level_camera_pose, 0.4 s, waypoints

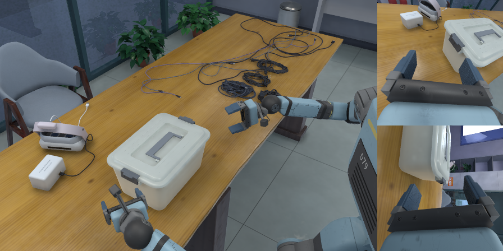R 170 847 1100, -93 22 -30, -21 -97 -7, 94. L -196 837 686, -41 31 86, 89 -4 44, 94. Camera 1056, 0 62 78, 100 0 0
R542712525407522470479403493094 L451709422459531586589496544094

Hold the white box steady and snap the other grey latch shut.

done
